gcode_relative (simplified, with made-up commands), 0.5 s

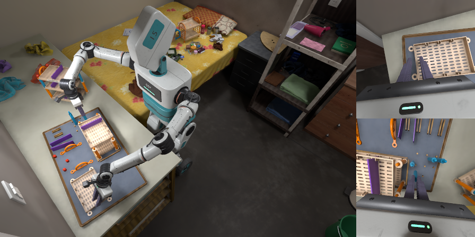R 479 -309 147, 0 0 -100, -16 -99 0, 8. L 720 205 67, 47 -5 -88, -10 -99 0, 27. Base. Camera 650 701 1218, -44 -41 -80, -70 71 3

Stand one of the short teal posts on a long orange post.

T1 G91 G1 X-3.1 Y1.9 Z109.8 A0.0 B0.0 C0.0 S0.3
